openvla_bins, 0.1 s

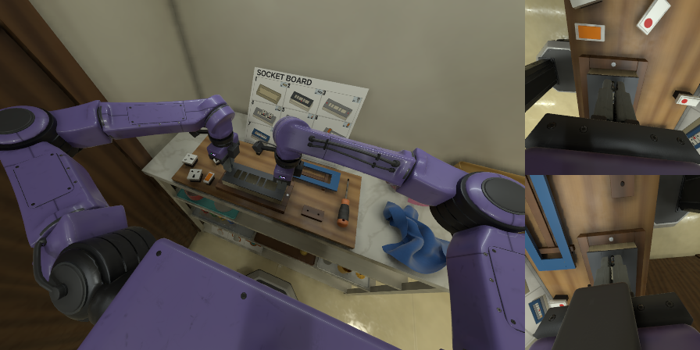R 65 30 571, 0 57 82, -29 79 -55, 8. L -117 -31 614, 0 58 82, 48 -72 51, 8. Base. Head 22 55. Camera 585, 0 -57 -82

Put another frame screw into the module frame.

128 130 130 128 128 128 1 128 129 130 128 128 128 0 128 128 128 128 128
